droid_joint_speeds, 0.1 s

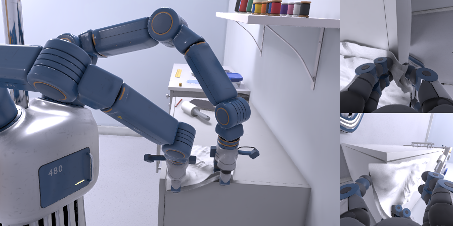R joints -2 81 28 75 -5 45 -101, 433 187 889, -37 62 -70, -35 60 72, 90, tips 0 -57 116, 15 56 118, -15 56 118. L joints 7 62 -1 74 -40 55 141, 546 264 873, -13 22 -97, 49 -84 -25, 10, tips 0 18 116, 15 -15 118, -15 -15 118. Torso joints 247. Camera 891 -590 1336, -51 81 -29, 84 55 5

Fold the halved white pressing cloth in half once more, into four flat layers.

[0.00, 0.00, 0.00, 0.00, 0.00, 0.00, 0.00, 0.21, 0.000, 0.000, 0.000, 0.000, 0.000, 0.000, 0.000, 0.000, 0.000, 0.34, -0.26, 0.23, 0.30, 0.18, -0.44, -0.30, 1.00, 0.000, -0.013, 0.000, 0.000, 0.019, -0.003, 0.000, 0.013, -0.003, 0.000]
